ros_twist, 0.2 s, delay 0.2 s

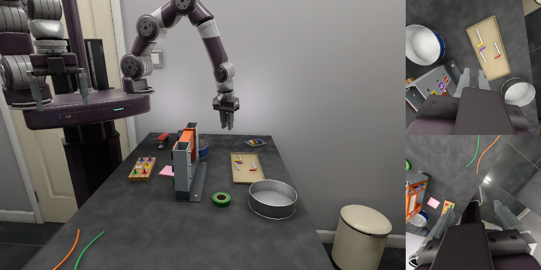R 332 -111 369, 0 0 -100, 0 -100 0, 94. L 321 457 194, -6 15 -99, 95 30 -1, 20. Base. Camera 1036 -152 501, -78 53 -35, 56 83 -1

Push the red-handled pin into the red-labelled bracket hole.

right_twist: {linear: {x: 0.000, y: 0.000, z: 0.000}, angular: {x: 0.00, y: 0.00, z: 0.00}}
right_gripper: {position: 0.094}
left_twist: {linear: {x: -0.027, y: 0.223, z: -0.160}, angular: {x: 0.07, y: 0.05, z: 0.84}}
left_gripper: {position: 0.020}
cmd_vel: {linear: {x: 0.000, y: 0.000}, angular: {z: 0.00}}
